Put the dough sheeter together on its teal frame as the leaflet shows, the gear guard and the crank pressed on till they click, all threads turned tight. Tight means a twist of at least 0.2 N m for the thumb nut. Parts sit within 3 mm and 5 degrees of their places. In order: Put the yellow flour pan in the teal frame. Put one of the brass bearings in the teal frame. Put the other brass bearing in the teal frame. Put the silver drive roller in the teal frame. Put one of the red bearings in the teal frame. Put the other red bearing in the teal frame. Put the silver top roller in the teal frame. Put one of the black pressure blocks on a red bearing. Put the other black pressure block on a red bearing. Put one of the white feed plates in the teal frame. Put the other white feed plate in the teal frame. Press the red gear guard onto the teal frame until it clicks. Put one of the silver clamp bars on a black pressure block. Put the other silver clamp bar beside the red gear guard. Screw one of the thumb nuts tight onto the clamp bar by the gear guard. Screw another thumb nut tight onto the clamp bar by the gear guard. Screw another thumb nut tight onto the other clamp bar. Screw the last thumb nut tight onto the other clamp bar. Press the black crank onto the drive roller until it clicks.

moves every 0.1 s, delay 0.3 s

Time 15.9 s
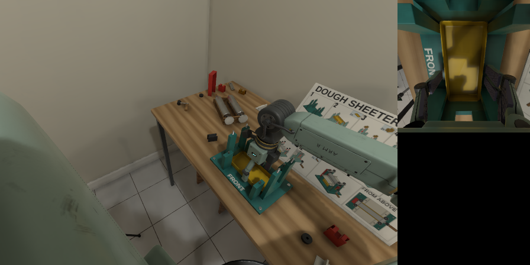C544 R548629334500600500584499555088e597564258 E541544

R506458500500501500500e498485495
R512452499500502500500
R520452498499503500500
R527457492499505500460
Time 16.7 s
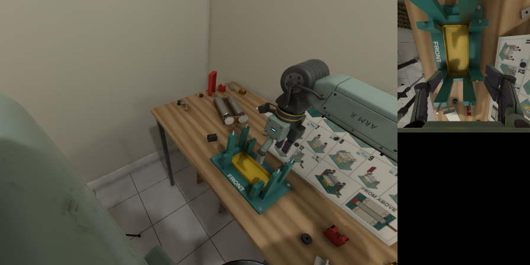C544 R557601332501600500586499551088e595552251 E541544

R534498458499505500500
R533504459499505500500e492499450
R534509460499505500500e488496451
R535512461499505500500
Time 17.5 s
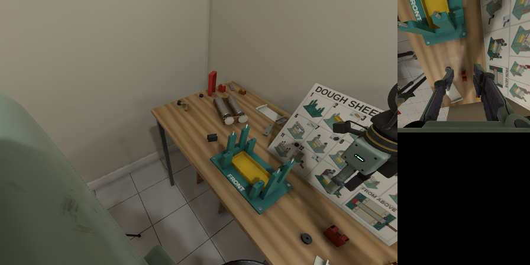C544 R587596300500600500593500536042e591553212 E541544

R535519463500503499500
R534520465500503500500
R534522465500503500500
R529524470
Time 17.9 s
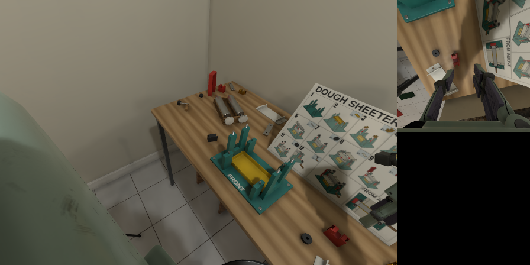C544 R602603283500600500595500530042e585556196 E541544

R523525476499502499500
R516522484
R508515492
R503510497
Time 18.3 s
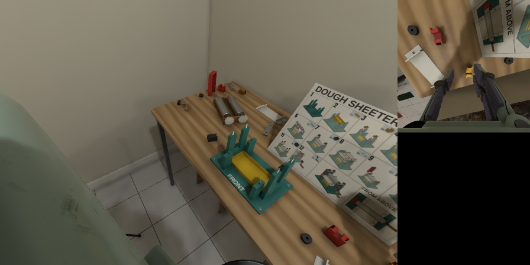C544 R616612268500600501596500527042e580563186 E541544

R500506499500500500500
R500503500
hold
hold
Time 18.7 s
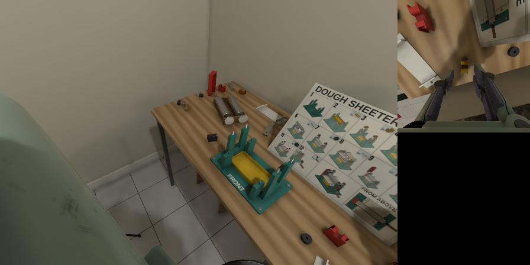C544 R621620264500600500597500525042e579567184 E541544

hold
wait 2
R500508501
R501516501
R501519501
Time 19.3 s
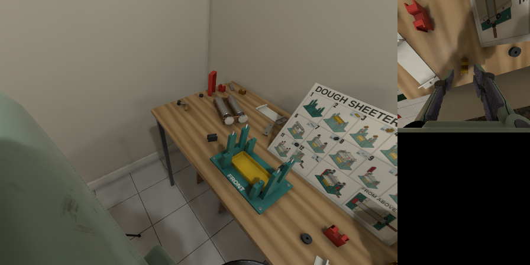C544 R621621264500600500597500525042e579568184 E541544

R501518501
R501513500
R501509500500500500468
R500505500
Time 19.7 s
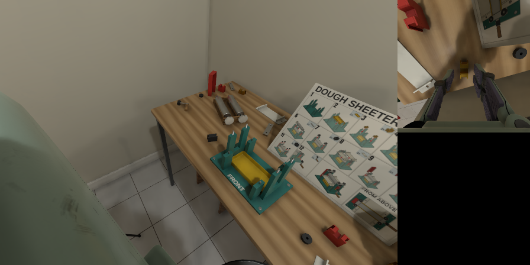C544 R621626264500600500597500525042e580570184 E541544

R500503500
hold
hold
hold
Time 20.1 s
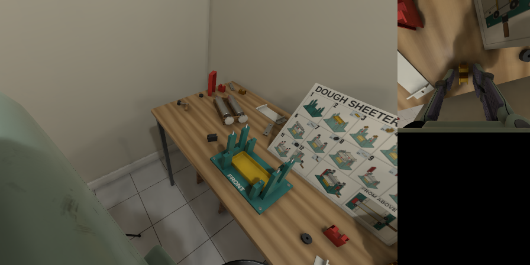C544 R621631264500600500597500525037e580572184 E541544

hold
hold
hold
R498490501500501500500
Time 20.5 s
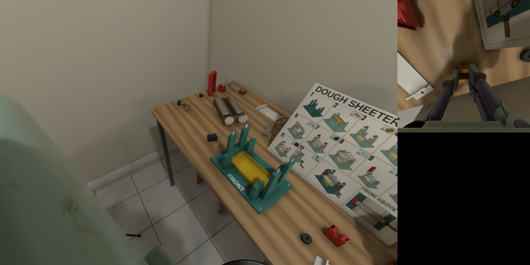C544 R621631264500600500597500525019e580572184 E541544

R496478503500503500500
R488468510500508500500
R479463518500514500500
R472465522500517500500
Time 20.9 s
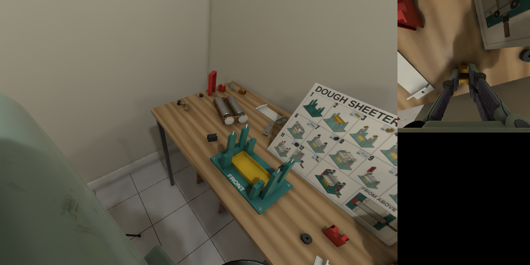C544 R621630264500600500597500525019e580572184 E541544

R468469525500518500500
R466472527500518500500
R465473528500519500500
R465474528501519501500
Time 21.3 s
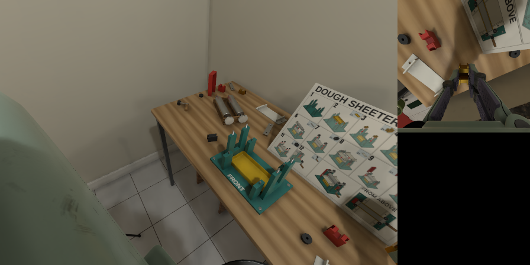C544 R613615271501600500600499506019e581562187 E541544

R466474528501518501500
R466474528500518500500
R465475529500518500500e507482527
R465476529501518500500e510491529
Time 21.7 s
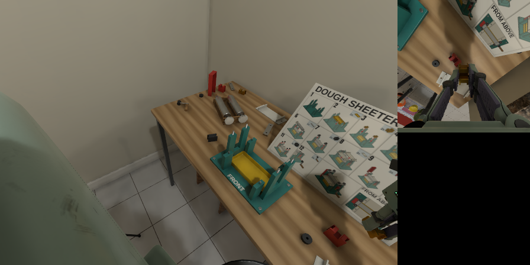C544 R598603283501600500598499478019e582551195 E541544

R465476529501519501500e510492532
R466478529500519501500e508489535
R466481530500518500500e507490538
R466489532501518500500e508495540
